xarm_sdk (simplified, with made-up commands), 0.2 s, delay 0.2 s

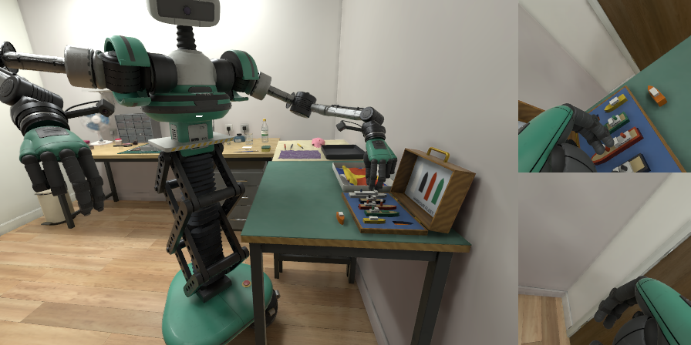R 414 -396 200, 25 2 -97, 97 9 25, 21, tips 14 29 124, 24 65 125, 7 65 126, -10 40 66, -21 39 60. L 570 289 81, 0 -3 -100, -67 74 -2, 27, tips 15 -25 124, 23 -68 126, 6 -67 125, -10 -41 63, -22 -40 57. Base. Camera 845 -413 347, -72 63 -30, 67 74 -4
right.set_servo_cartesian([414.2, -396.1, 200.1, 165.7, 0.2, 95.3])
right.set_gripper_position(184)
right.move_thumb(14.5, 28.9, 124.3)
right.move_index(23.6, 64.7, 125.3)
right.move_middle(6.5, 64.7, 125.5)
right.move_ring(-9.9, 40.5, 66.0)
right.move_little(-21.4, 39.3, 59.5)
left.set_servo_cartesian([569.8, 288.7, 80.8, -178.6, -1.1, -138.0])
left.set_gripper_position(243)
left.move_thumb(15.0, -25.4, 124.5)
left.move_index(23.3, -68.3, 125.9)
left.move_middle(6.0, -67.5, 125.4)
left.move_ring(-9.9, -41.2, 63.4)
left.move_little(-21.8, -39.8, 57.1)
base.move(0.0, 0.0, 0.0)

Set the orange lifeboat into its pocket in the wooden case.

right.set_servo_cartesian([414.1, -395.9, 200.2, 165.6, 0.2, 95.4])
right.set_gripper_position(185)
right.move_thumb(14.4, 28.7, 124.3)
right.move_index(23.8, 65.1, 125.4)
right.move_middle(6.6, 65.2, 124.7)
right.move_ring(-9.9, 40.5, 65.6)
right.move_little(-20.8, 39.6, 59.6)
left.set_servo_cartesian([563.4, 247.7, 85.0, -179.2, -0.9, -138.5])
left.set_gripper_position(532)
left.move_thumb(14.9, -6.3, 124.5)
left.move_index(23.3, -86.5, 125.9)
left.move_middle(6.0, -87.4, 125.4)
left.move_ring(-9.9, -40.2, 65.5)
left.move_little(-20.6, -39.5, 59.5)
base.move(0.0, 0.2, 0.0)
